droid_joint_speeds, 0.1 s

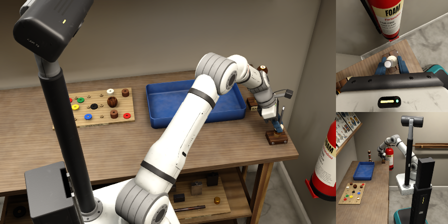R joints -32 51 81 -41 43 -85, 691 273 76, 40 -27 -87, -57 -82 0, 31. Torso joints 551. Base. Camera -71 -582 1138, 25 69 -68, 93 -36 -2

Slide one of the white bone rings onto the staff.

[0.00, 0.00, 0.00, 0.00, 0.00, 0.00, 0.62, 0.000, 0.000, 0.000, 0.00]
